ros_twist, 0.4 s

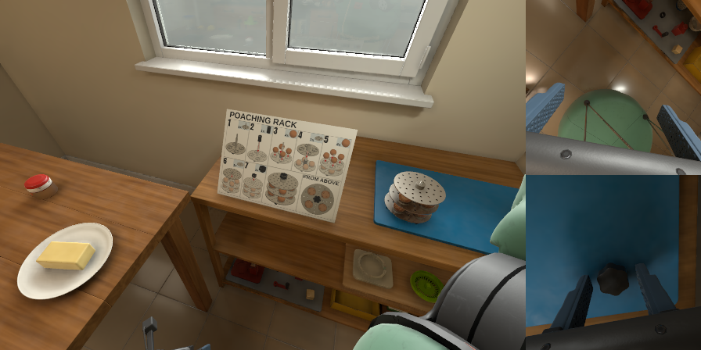R 139 -926 834, 0 0 -100, -66 -75 0, 52. L 332 94 692, 28 -25 -93, -26 -95 18, 110. Base. Camera 129 -40 1439, 68 -29 -68, -39 -92 0

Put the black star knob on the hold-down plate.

right_twist: {linear: {x: 0.000, y: 0.001, z: -0.001}, angular: {x: 0.00, y: 0.00, z: 0.00}}
right_gripper: {position: 0.012}
left_twist: {linear: {x: 0.000, y: 0.000, z: 0.000}, angular: {x: 0.00, y: 0.00, z: 0.00}}
left_gripper: {position: 0.110}
cmd_vel: {linear: {x: 0.000, y: 0.000}, angular: {z: 0.000}}
